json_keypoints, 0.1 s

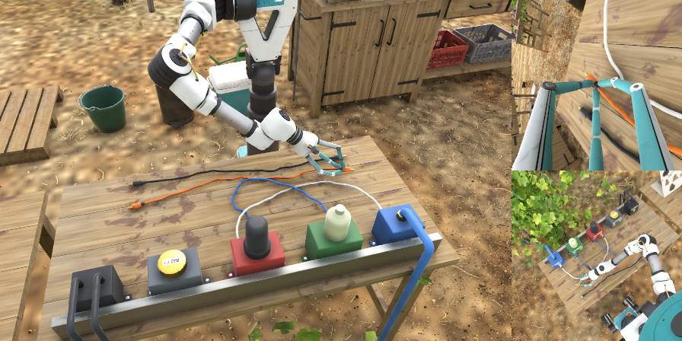R 532 133 804, 21 73 -65, -18 -62 -76, 10, tips 0 -14 198, 10 3 199, -9 4 199. Base. Camera 1380 -362 1705, -70 16 -69, 24 97 -1
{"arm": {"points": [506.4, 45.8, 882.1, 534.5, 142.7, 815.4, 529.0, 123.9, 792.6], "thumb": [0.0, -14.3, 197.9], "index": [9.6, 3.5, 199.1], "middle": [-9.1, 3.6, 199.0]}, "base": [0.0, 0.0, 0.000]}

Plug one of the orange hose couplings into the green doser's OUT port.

{"arm": {"points": [500.8, 25.9, 887.0, 546.7, 117.3, 823.5, 541.3, 106.7, 807.5], "thumb": [0.0, -9.9, 196.9], "index": [-1.1, -0.7, 195.3], "middle": [0.8, 0.0, 195.6]}, "base": [0.0, -0.1, 0.000]}
